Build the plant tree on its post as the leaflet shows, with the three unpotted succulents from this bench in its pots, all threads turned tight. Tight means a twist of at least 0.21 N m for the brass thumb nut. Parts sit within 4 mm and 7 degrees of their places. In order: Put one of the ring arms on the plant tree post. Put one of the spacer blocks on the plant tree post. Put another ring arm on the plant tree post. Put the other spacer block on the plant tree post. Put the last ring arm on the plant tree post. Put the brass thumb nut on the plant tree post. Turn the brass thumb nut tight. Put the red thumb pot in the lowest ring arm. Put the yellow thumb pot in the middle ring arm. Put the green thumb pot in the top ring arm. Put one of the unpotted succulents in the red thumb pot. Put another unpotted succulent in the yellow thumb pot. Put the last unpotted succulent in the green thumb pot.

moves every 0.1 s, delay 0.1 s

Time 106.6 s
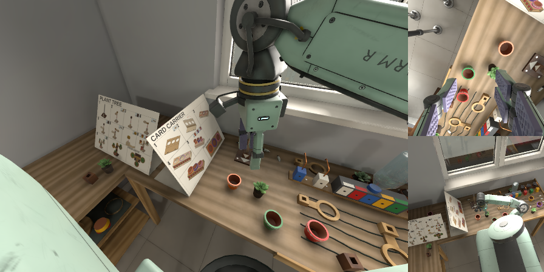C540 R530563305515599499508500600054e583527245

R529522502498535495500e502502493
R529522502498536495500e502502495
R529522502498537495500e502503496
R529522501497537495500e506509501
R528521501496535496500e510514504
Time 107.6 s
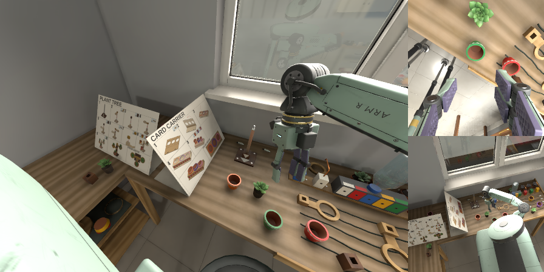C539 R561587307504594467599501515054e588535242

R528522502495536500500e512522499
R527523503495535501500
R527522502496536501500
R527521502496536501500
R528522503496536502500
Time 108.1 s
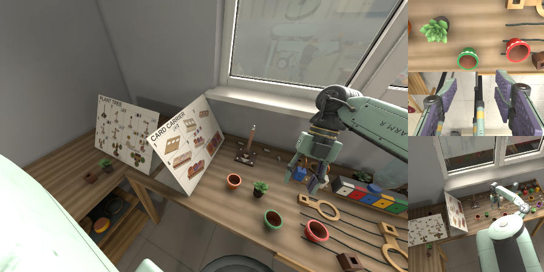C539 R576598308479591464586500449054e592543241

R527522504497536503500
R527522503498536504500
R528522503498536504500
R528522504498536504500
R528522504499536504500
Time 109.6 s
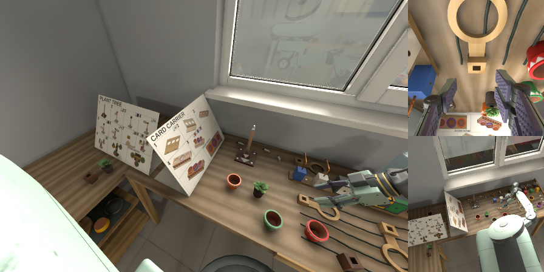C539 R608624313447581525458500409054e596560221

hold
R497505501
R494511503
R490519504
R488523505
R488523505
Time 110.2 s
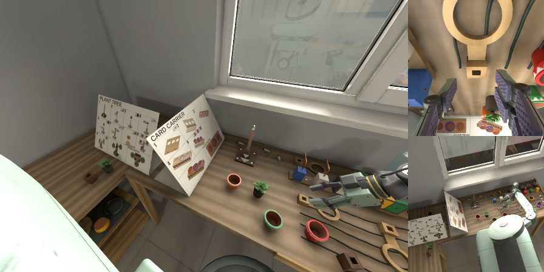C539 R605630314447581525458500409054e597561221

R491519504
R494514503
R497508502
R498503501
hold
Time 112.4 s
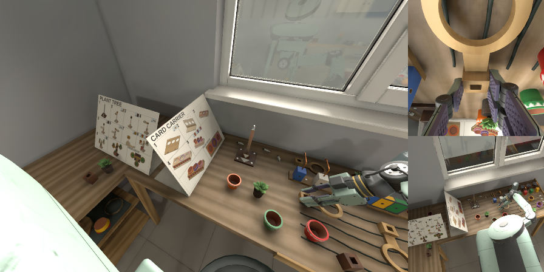C539 R600631315446582520465500406033e597562222

R482483493499471494500
R480486491499467493500
R479487491500465492500
R479487491501464492500
R480487492502465493500e499494508
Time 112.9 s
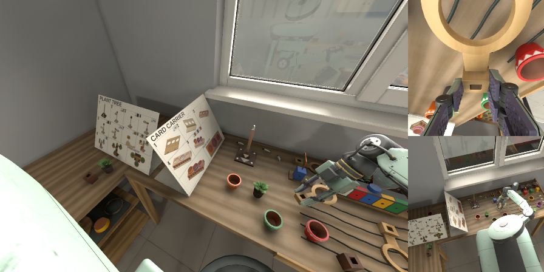C540 R590623311455589490522501402033e596554229

R480487492503466493500e501502504
R480487492504466494500
R480487492504465494500
R482486495504466496500
R485484500504465497500
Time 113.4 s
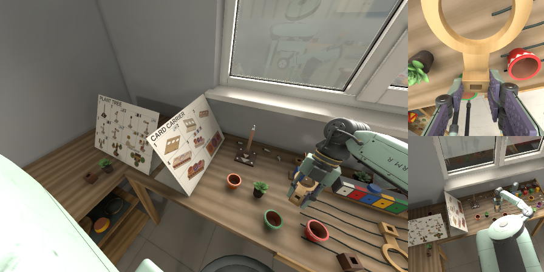C539 R579616306479595475577500436033e595551232

R489482506503465499500
R491480511502464500500
R495480515500465500500
R497479518499465500500e496489527
R498478520499464500500e495488526
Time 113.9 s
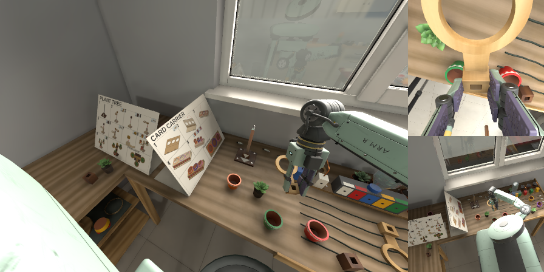C539 R575606311499596471600500496033e595549239

R498477520499464500500
R498478520499464499500
R498478520499464499500
R498478520499464499500
R498478520499464499500
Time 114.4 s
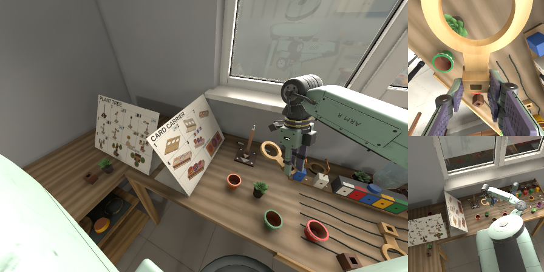C540 R573594322518595475581500558033e592545252

R497478521500464499500
R497479520500465499500
R498478520500464499500
R498477521500464499500
R497478522500464499500
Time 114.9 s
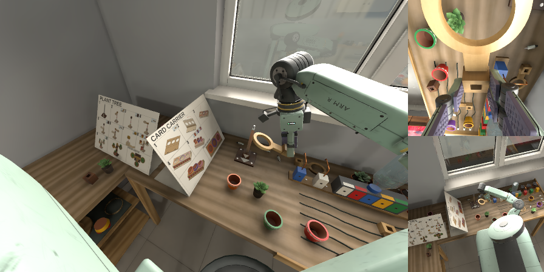C539 R572582333532594491527500596033e591544258

R496480522500464498500
R494485525500464497500
R491491529501465495500
R487499535503465493500
R483506540505466492500
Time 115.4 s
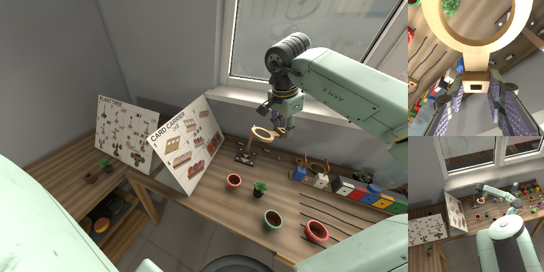C539 R568574347536592514463500593033e590544263

R481512543506466492500
R480514544507466492500
R482513540508470493500e506525511
R484511534508474495500e507529510
R488508525506481497500
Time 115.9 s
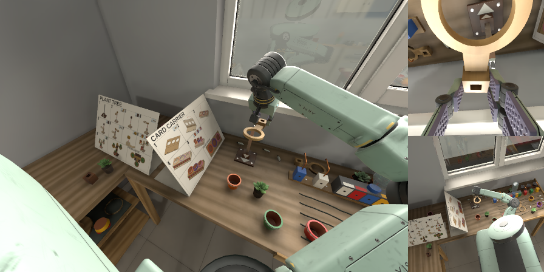C539 R558580369531584545417501556033e590552271

R492505516504487499500
R496503507502494500500
hold
hold
hold
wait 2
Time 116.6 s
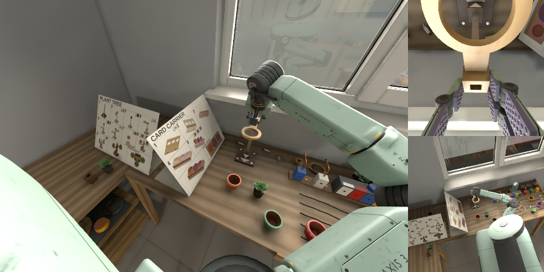C539 R556582375525581553409500543033e592558272

R500500499
hold
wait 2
R500502501
R500505501
R500509501
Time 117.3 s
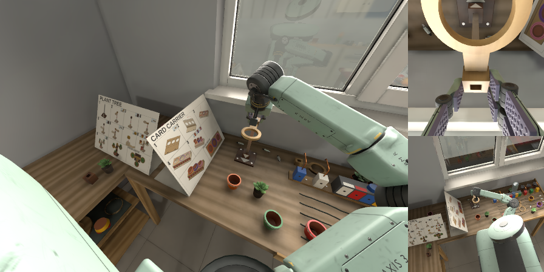C539 R556582375525581553410500543033e592558272

R500511501
R500513501
R500514500
R501514500
R500516500
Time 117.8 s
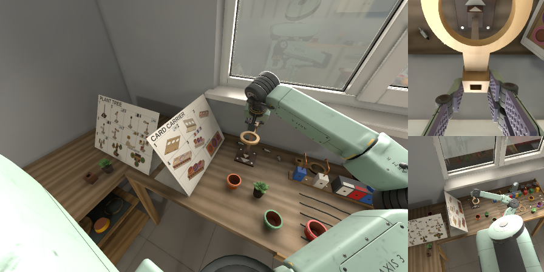C540 R556589375525581553410500543033e593561272

R500522500
R499528500e504517499
R499532500
R499535500
R499535500
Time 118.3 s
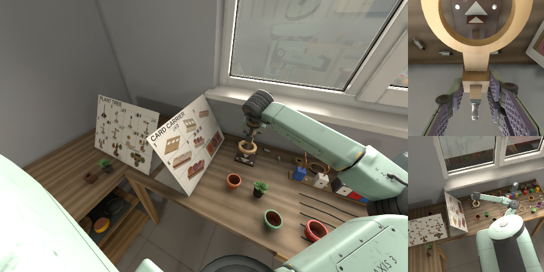C539 R556603375525581553410500543033e594568272

R499535500
R499535500
R499534500e503521498
R499529500
R499524500
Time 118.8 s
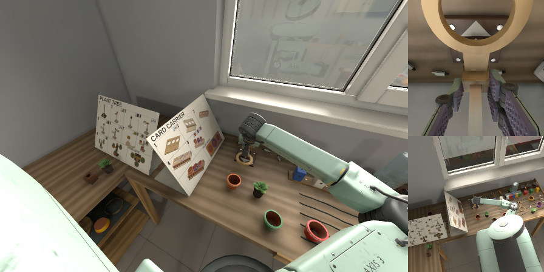C539 R556621375525581553410500543033e596577271

R499516500
R499508500
hold
hold
R500503500
hold
R500504500
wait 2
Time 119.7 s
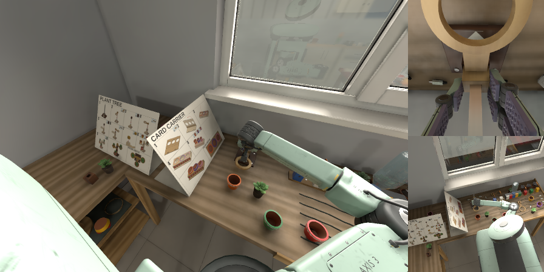C539 R556627375525581554410500543033e596581271

R500504500500500500517
hold
hold
hold
hold
hold
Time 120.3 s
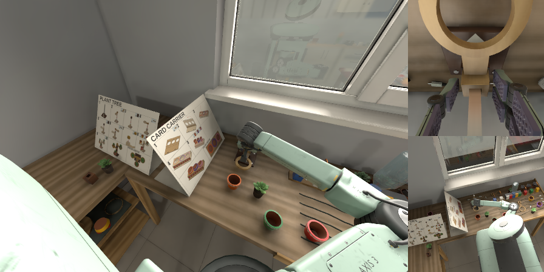C539 R556628375525581554410500543050e596581271

hold
hold
R499497498
R497494494
R494490489
R491486485499499500500
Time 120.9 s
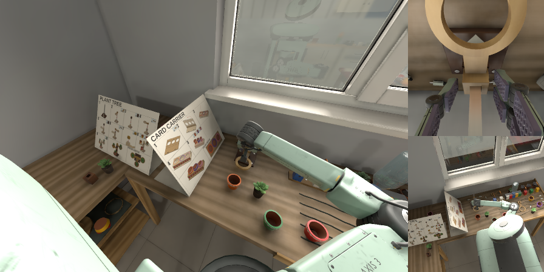C539 R555626373525581554410500543051e596581270

R484480485499497501500
R478475487499496501540
R471471492498495501540e495486511
R465469497497493501540
R460467502496491501540
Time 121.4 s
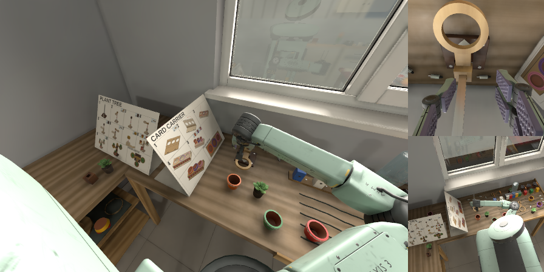C539 R544613367521582553407500536060e596574270

R459466504496490501540
R458465504497490501500
R459466504497490501500
R458466504497490501500
R459467504496490501500e479483527
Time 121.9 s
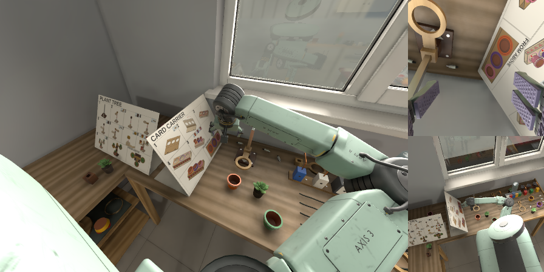C539 R522595368510586551402500519103e588563283

R459466505496489501500e476484528
R459468507495487501500
R458468509493484500500
R459470510491482500500
R457471512490480499500
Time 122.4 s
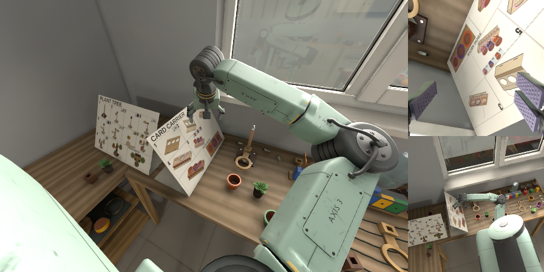C539 R500577371498591542400500494104e574553298

R456474513490479498500
R456478513492481498500
R454481512494484498500
R452485512495486498500
R452490511496487498500
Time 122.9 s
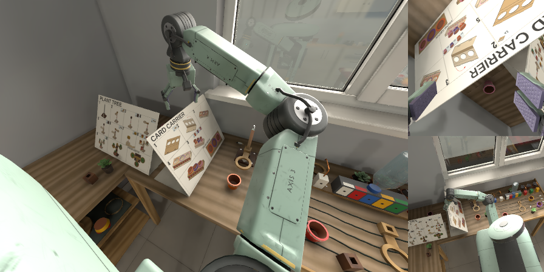C539 R475565378490597524408500460104e550546313

R455492510498489499500
R461494509499492499500
R473495507499494499500
R483497504500496499500
R493499502
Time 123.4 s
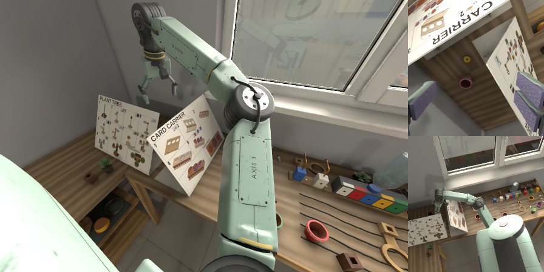C540 R455561382489598517416500445104e525542320

hold
hold
R500500500
R499500499500500500460
R495502497500503501460
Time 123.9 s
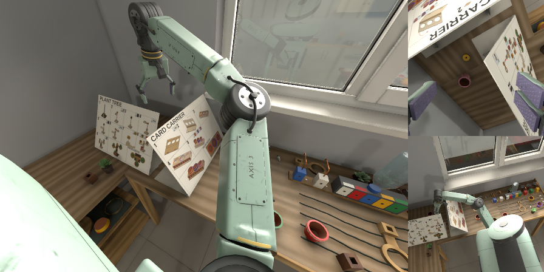C539 R454561382489598518416500445104e523542320

R490505494501506501460
R481510489502511501460
R472515483503516501461
R464518477504521502500
R459521474504523502500e483501502
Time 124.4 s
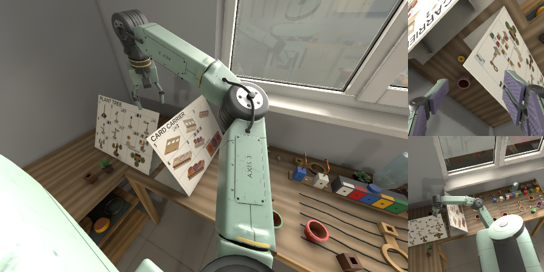C540 R444566376491597523407500463072e522542320

R458523474504521501500e477502503
R458526474504519501500
R460528475505516501500
R462530476504513500500
R461531475504512500500
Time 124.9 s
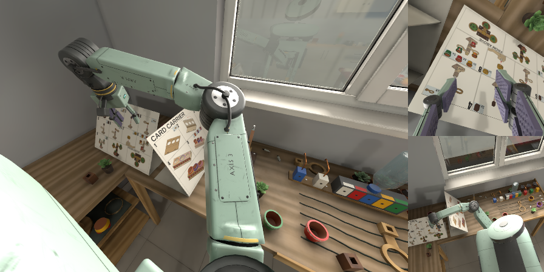C539 R423580362499594533400500497054e510543321

R461532475504511500500
R463531476504510500500
R463532476504510500500
R462532475504510500500
R461532476504510500500
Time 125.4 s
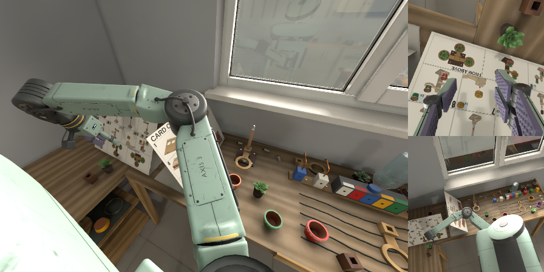C539 R403597349508592540402501517054e490547321

R461531477505508499500
R462531478505505499500
R461532478506503499500
R461532478506502499500
R464528480506501499500
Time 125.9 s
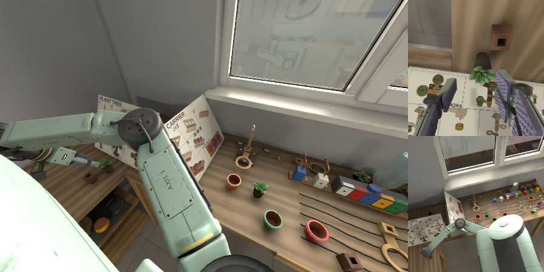C540 R382614337515587547404501529054e466555314

R470523484505501499500
R478517489
R486511493502500500500
R494504498
R498501499
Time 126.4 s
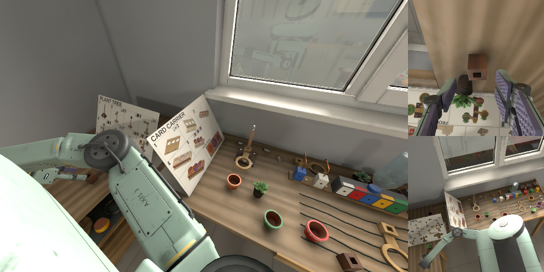C539 R370624330517584552405501531054e449564304

hold
hold
hold
hold
R501504503
R502509506500499500500
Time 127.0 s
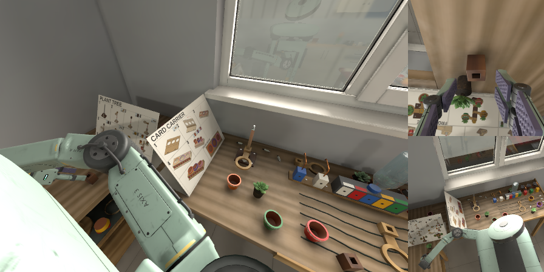C539 R370624330517584552405500531054e449564303

R503517509
R504521511
R504522511
R503518510
R502512506
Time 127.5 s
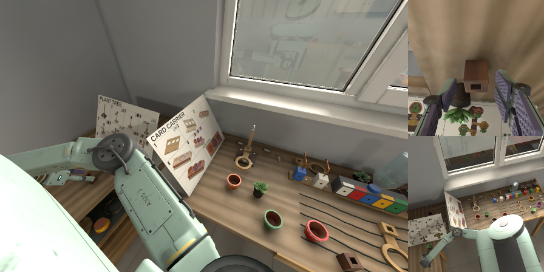C540 R371633335517584552405500530054e450568306

R501507503
hold
hold
R500500500500500500470
hold
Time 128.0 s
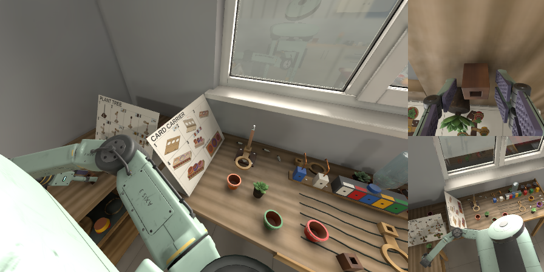C539 R372636336516584552405500530054e451570306

hold
hold
hold
hold
hold
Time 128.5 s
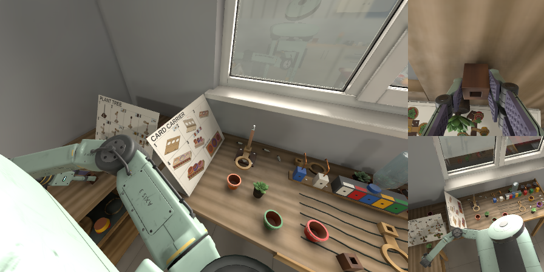C539 R372636337516584552405500530034e451570306

hold
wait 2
R500496500
R500491499500499500500
R502483498499498500500
R505475496498497501500
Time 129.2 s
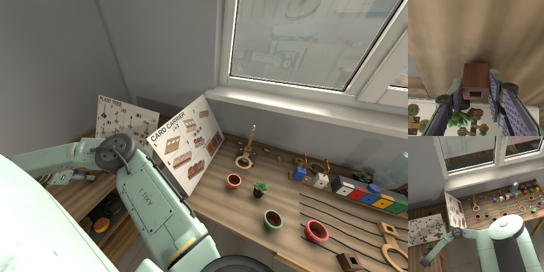C539 R372633336516584552404500529033e451569306

R510466493497494501500
R515460489495491501500
R519457486494488501500
R522455484493487501500
R523454482492486500500e536477511
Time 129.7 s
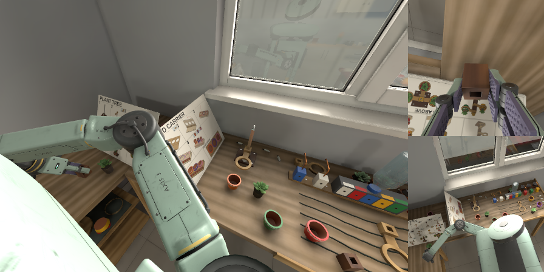C539 R379613331505588548401499513033e463556312

R524454482492486499500
R524455483492486499500
R524456484492487499500
R527458488493489499500
R531462494495491499500
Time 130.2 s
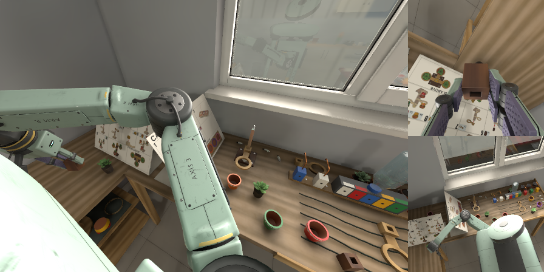C539 R392589322495593536401499487033e482544317

R536469502497495499500
R541474510
R545477515500501499500
R547479518501502499500
R548480519501502500500
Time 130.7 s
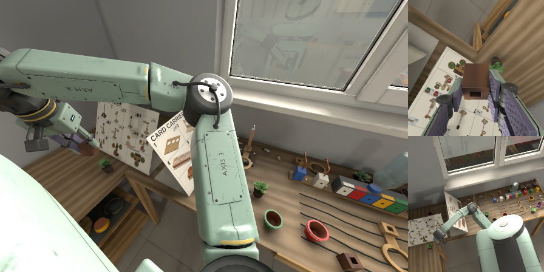C540 R413574325493594533402500482033e502537318

R549480520501503500500e543499499
R547480519501503499500
R548480519501503499500
R548480519501503500500
R548480519501503500500
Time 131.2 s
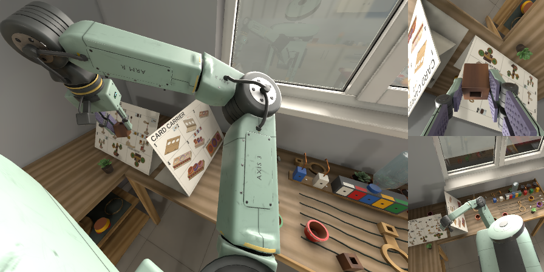C539 R439563336495593536401500486033e525536317

R548480519501503499500
R547481519502503499500
R547486518502504500500
R549492518502505500500e534510489
R550501517502506500500e534514489
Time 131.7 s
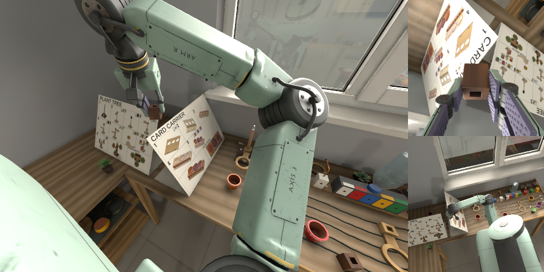C539 R464554346496592539400499492033e545537311

R550508516502507499500e535515487
R551513516503508499500e536513483
R549514515503509500500e537504474
R550515515503509500500e535504472
R550516514503509499500
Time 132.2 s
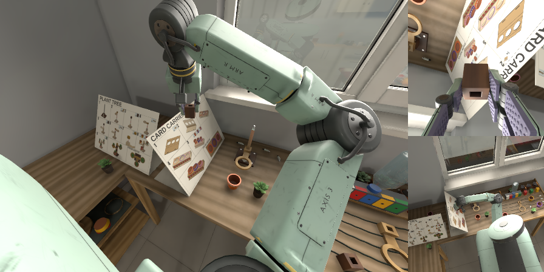C540 R491559354502590543400500506033e564544302

R551517514503509499500
R550516514503508499500
R549515514503508499500
R551515515503509499500
R551516515503509499500e519503472
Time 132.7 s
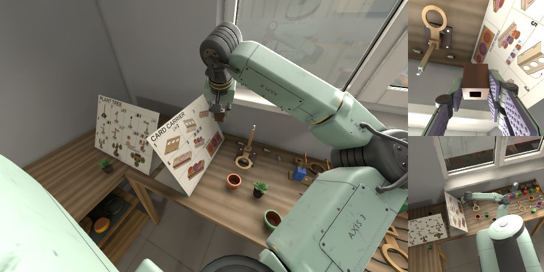C539 R518568363510588547402500521033e579551290

R551516515503509499500e517502472
R551515514503509499500
R549515514503508499500
R545514513503508499500
R538512511503507499500
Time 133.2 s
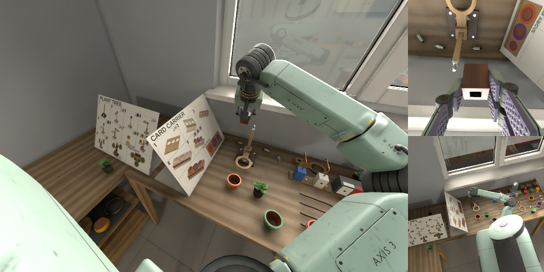C540 R545576371519585549407500537033e588555278

R527508508502505499500
R517505505
R508502502500501499500
hold
hold
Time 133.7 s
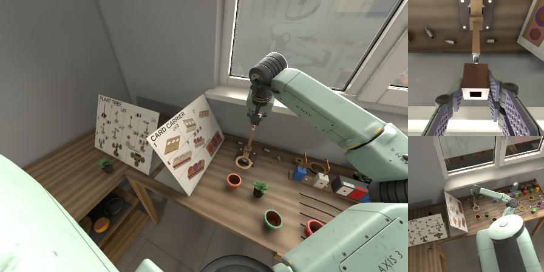C539 R555579374523584549409500542033e591559275

hold
hold
R500502500
R500505500
R500509500
R499512501
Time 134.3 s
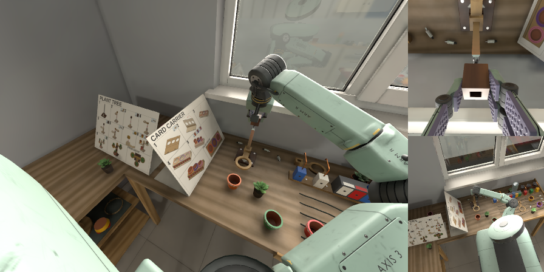C539 R555581374523584549409500542033e591559275

R499513501
R500514500
R500515499
R500518500
R500523500
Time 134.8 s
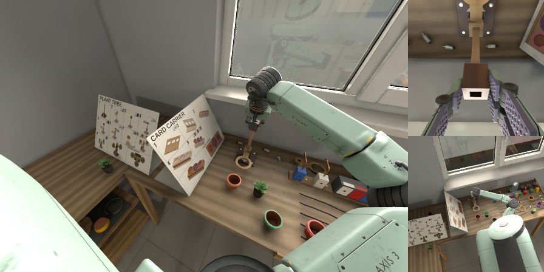C539 R555588374524584549410500543033e592562274

R499531500500500501500e505519498
R499535500e504520499
R499536500e504520498
R499535499500500500500e503518498
R499535499e503519498
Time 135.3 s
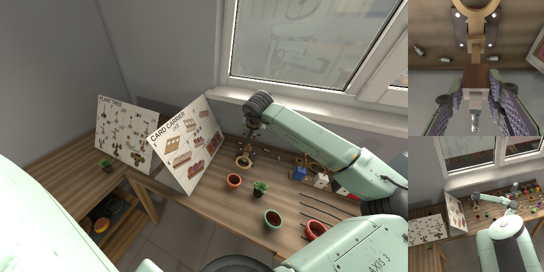C539 R555605374524584549410500543033e594571273

R499530500
R499525500
R499516500
R499508500
hold
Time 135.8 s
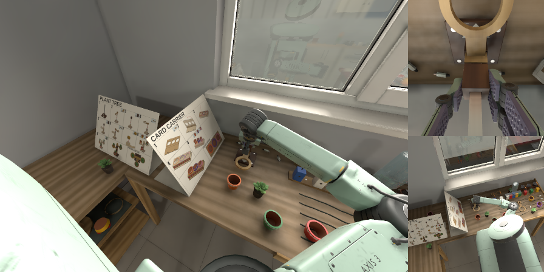C539 R555619374524584549410500543033e595578272

R499501500
hold
hold
R499501500500500501517
hold
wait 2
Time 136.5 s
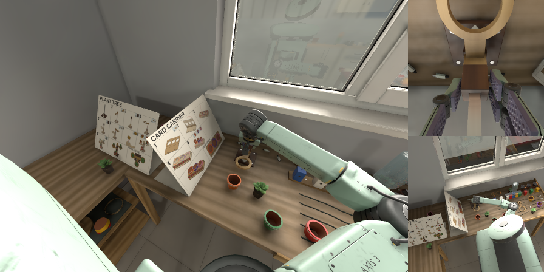C540 R555619374523584549410500543042e595579272

hold
hold
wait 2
R499498497
R497495494
R495490488
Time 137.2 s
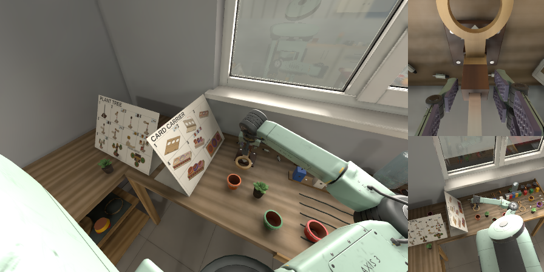C540 R555619374523584549410500543050e595579272

R495487483500501500500
R499485478500505501500
R505484474500509502497
R515486472500515504500e506497480
R525490475500520506500e505501481
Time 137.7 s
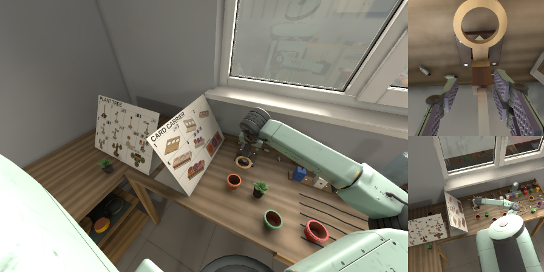C540 R554612364525584548413498549050e597575266

R534494485501524506500e504501485
R541497496502528505500e501500495
R543500508503529503500
R544503515504530502500
R545508516505531500500
